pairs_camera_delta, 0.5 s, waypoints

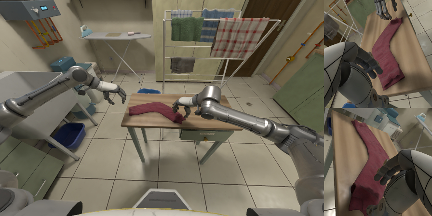R 112 35 664, -5 65 76, -77 -51 39, 51, tips 13 17 134, 25 85 135, 7 85 135, -11 85 131. L -272 -37 664, 7 67 74, -95 26 -15, 44, tips 14 -21 134, 25 -81 135, 6 -81 135, -11 -81 132. Base. Camera 1385, 0 -69 -73

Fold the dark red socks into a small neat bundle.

R: position x=-5 y=+25 z=+32 grip=+2 thumb thumb_x=+0 thumb_y=-1 thumb_z=+0 index index_x=+0 index_y=+1 index_z=+0 middle middle_x=+0 middle_y=+1 middle_z=+0 ring ring_x=+0 ring_y=+1 ring_z=+0 | L: position x=+0 y=+0 z=+0 grip=-1 thumb thumb_x=+0 thumb_y=+0 thumb_z=+0 index index_x=+0 index_y=+0 index_z=+0 middle middle_x=+0 middle_y=+0 middle_z=+0 ring ring_x=+0 ring_y=+0 ring_z=+0 | base forward=+0 left=+0 turn_left=+0.0
